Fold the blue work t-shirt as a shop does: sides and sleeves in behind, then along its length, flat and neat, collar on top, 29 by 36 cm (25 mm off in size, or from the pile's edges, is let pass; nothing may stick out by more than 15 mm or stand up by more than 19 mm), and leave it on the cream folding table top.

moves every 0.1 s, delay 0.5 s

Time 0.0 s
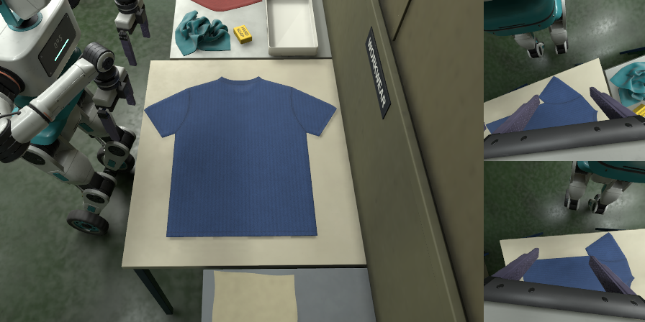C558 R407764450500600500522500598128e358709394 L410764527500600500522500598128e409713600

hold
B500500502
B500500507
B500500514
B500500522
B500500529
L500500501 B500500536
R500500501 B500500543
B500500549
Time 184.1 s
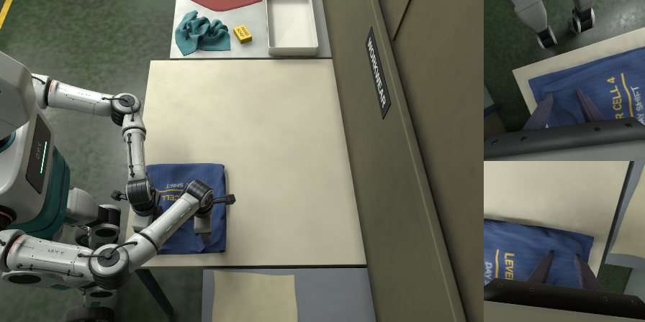C558 R469827383500600497504497400053e421744328 L427827384500600498514502599059e407761458

R500501497500500500500 L500501496500500500500
R500500497501500500506 L499501496500500500506
R500500496 L499500496
R501501497500500500505 L500500497500500500506
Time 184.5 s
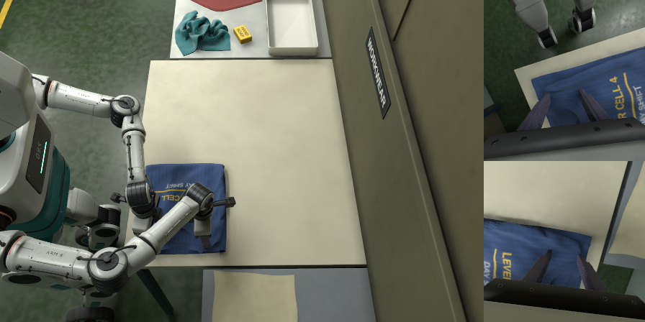C558 R469827381500600499504499400065e421744326 L427827383500600499514501599072e407761456

R501501497 L500500496
R500501497500500501506 L500501496501500500507
R500500496 L499501496
R500500496500500500505 L499501497500500500506
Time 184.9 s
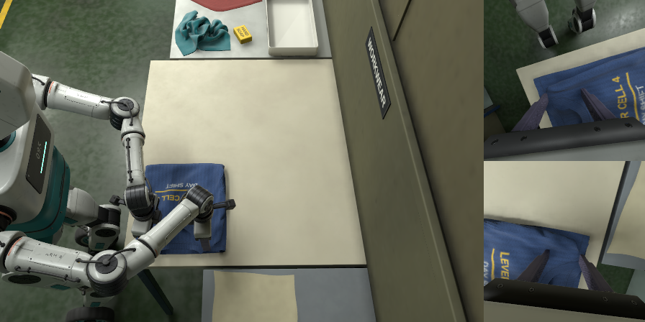C558 R469827380501600500504500400076e421744325 L426827381500600499514501599084e407761454

R500500497 L500501497
R500501497500500500506 L500501496500500500506
R501501496 L500500496
R500501497 L500500497
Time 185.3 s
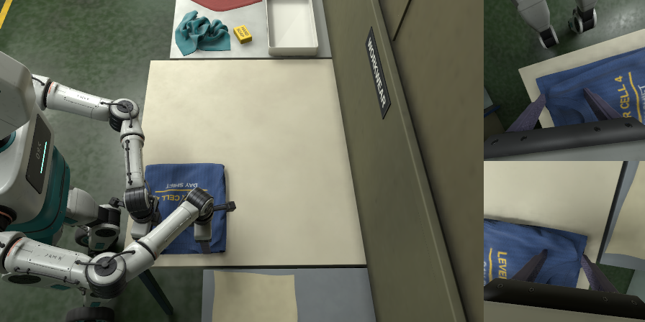C558 R469828379500600500504500400086e420744324 L426827379500600500514500599097e407761452

hold
R500500499500500500500
L500501499
hold
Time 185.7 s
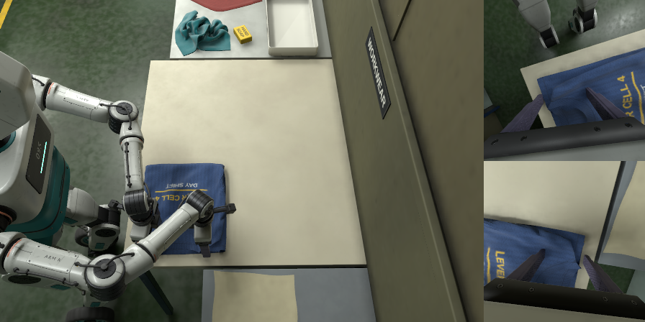C558 R469828377500600500504500400097e420744322 L426828378500600501514499599109e407761450

hold
R500498500 L500497500
R500494500500501500500 L500493500
R500492500 L500491500
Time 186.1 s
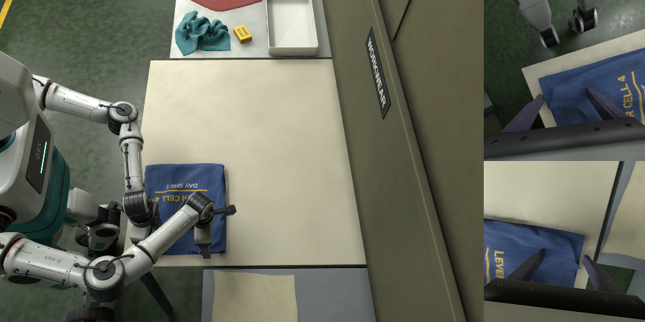C558 R469828376500600500504500400098e420744322 L426828378500600501514499599109e407761450

R500491500 L499491500
R500489500500501500500 L500489500
R501487500 L500488500500499500500
R501486500499501500500 L500487500
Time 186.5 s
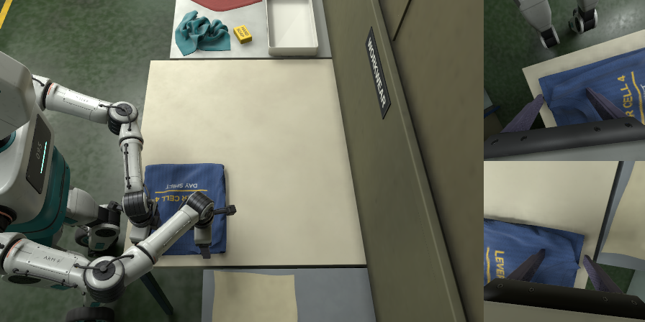C558 R469826376500600500503500400097e420743322 L426826377500600500514500599109e407760450

R500486499 L500487500
R498484496500498500500 L499485502500499499500
R496483490500495500500 L498484505500498498500e503489507
R492481481500492500500 L497483511500498498500
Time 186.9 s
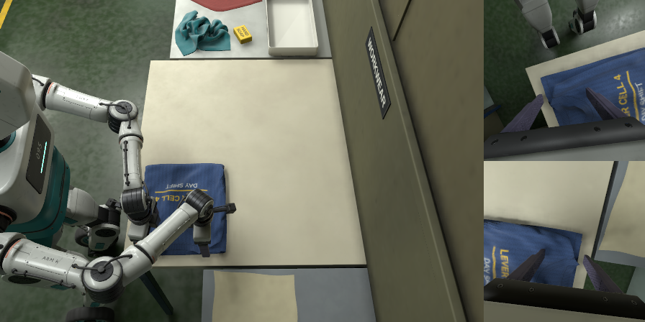C558 R469822376500600501502501400097e420741321 L426822377500600500514500599109e407758450

R488480473500491500500 L495483517500498498500
R485479465500492500500 L494482521500498498500
R483479461500492501500 L494482523500498498500
R482480459500491501500 L495483524500497498500e502489523
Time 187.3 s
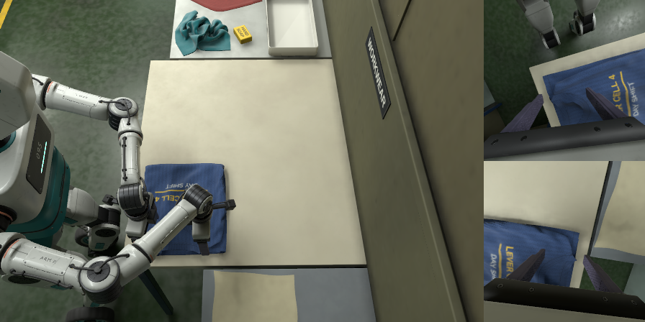C558 R469815374500600500505500400097e419737318 L426815378502600500512500599109e408755451

R481481460500491501500 L495484523500497498500e502480524
R480482463500490501500 L495486522500498498500e501482521
R480483466500489501500 L495488520501498497500
R479484467499488501500 L496489519501498497500
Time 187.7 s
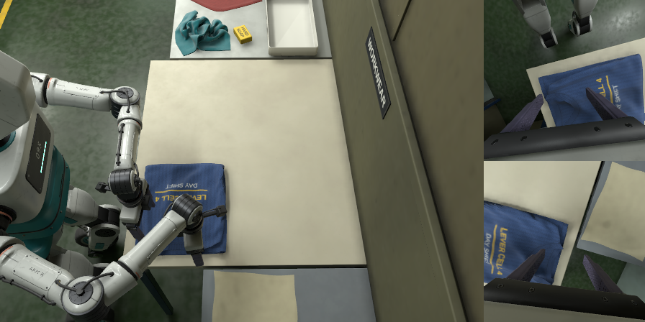C558 R462806360501600500518500402097e412733304 L423807387505600500509500600109e410752461

R478484467499488501500 L497489518500498497500
R477486468500489501500 L498490518500498497500e497489520
R477487470500490501500 L498491518500499497500e497481519
R477488471499490500500 L498492517500499497500e497485517
